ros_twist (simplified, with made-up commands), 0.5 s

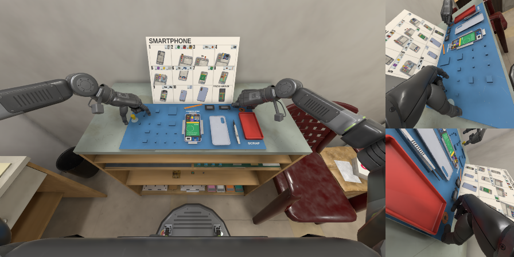R 585 -249 18, 47 -5 -88, 11 99 1, 22, tips 16 21 106, 17 73 107, 6 44 74, -10 40 66, -21 39 60. L 485 239 54, 0 0 -100, -50 87 0, 59, tips 15 4 124, 15 -97 125, 7 -44 74, -10 -40 66, -21 -39 60. Base. Head 0 50. Camera 89 0 494, 61 0 -79, 0 -100 0

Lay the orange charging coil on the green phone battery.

right_twist: {linear: {x: -0.001, y: -0.001, z: -0.019}, angular: {x: -0.01, y: -0.16, z: 0.00}}
right_gripper: {position: 0.022}
right_thumb: {thumb_x: 0.000, thumb_y: 0.000, thumb_z: 0.000}
right_index: {index_x: 0.000, index_y: 0.000, index_z: 0.000}
right_middle: {middle_x: 0.000, middle_y: 0.000, middle_z: 0.000}
right_ring: {ring_x: 0.000, ring_y: 0.000, ring_z: 0.000}
right_little: {little_x: 0.000, little_y: 0.000, little_z: 0.000}
left_twist: {linear: {x: 0.001, y: 0.000, z: 0.000}, angular: {x: 0.00, y: 0.00, z: 0.00}}
left_gripper: {position: 0.060}
left_thumb: {thumb_x: 0.000, thumb_y: 0.000, thumb_z: 0.000}
left_index: {index_x: 0.000, index_y: 0.000, index_z: 0.000}
left_middle: {middle_x: 0.000, middle_y: 0.000, middle_z: 0.000}
left_ring: {ring_x: 0.000, ring_y: 0.000, ring_z: 0.000}
left_little: {little_x: 0.000, little_y: 0.000, little_z: 0.000}
cmd_vel: {linear: {x: 0.000, y: 0.000}, angular: {z: 0.000}}
head: {pan: 0.00, tilt: 0.00}
